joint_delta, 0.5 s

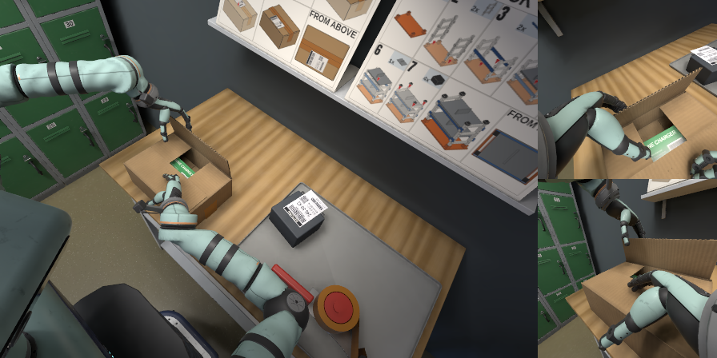R joints 74 15 -70 106 40 -60 128, 378 234 119, -23 74 -63, 94 33 4, 81, tips 13 -10 103, 18 90 104, 4 91 105. L joints 77 90 -64 102 125 -67 56, 519 305 186, -23 -42 -88, -97 1 25, 66, tips 13 -1 105, 18 -79 105, 4 -81 105. Torso joints 212. Base. Camera 214 -205 793, 50 30 -82, 64 -76 11

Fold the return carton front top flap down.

R500499497492520491507492t500500500i500500501m486489501 L417577490625442616487497t500500500i500502500m500506500 B500500500
